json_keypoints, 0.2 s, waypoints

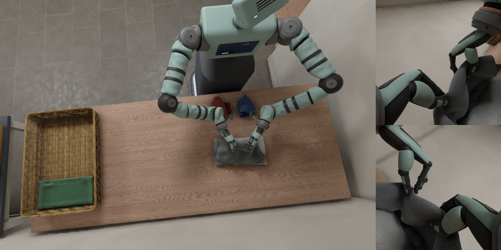R 579 -46 97, 71 22 -67, 64 20 74, 5, tips 13 32 103, 17 50 105, 3 50 104. L 573 39 108, 62 -41 -67, -55 38 -74, 2, tips 11 -28 106, 14 -42 105, 3 -43 106. Base. Camera 648 -275 1186, -20 1 -98, 9 100 -1
{"right": {"points": [494.1, -71.9, 177.2, 571.1, -48.5, 87.3, 587.2, -43.5, 105.9], "thumb": [13.0, 32.3, 102.9], "index": [16.9, 49.9, 104.7], "middle": [3.2, 50.1, 104.2]}, "left": {"points": [498.9, 88.6, 188.6, 566.7, 43.0, 99.9, 579.1, 34.6, 116.5], "thumb": [11.2, -27.7, 105.9], "index": [14.3, -42.3, 105.2], "middle": [3.2, -43.1, 105.6]}, "base": [0.0, 0.0, 0.000]}

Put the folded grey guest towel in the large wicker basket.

{"right": {"points": [495.2, -75.7, 186.2, 573.7, -49.4, 98.8, 586.4, -45.1, 113.7], "thumb": [14.2, 43.1, 98.7], "index": [16.7, 40.8, 101.4], "middle": [3.4, 48.0, 103.2]}, "left": {"points": [493.5, 89.1, 182.9, 562.6, 45.0, 94.7, 574.0, 37.8, 109.5], "thumb": [14.6, -51.1, 96.8], "index": [16.7, -30.4, 100.0], "middle": [3.9, -35.4, 101.7]}, "base": [0.0, 0.2, 0.000]}
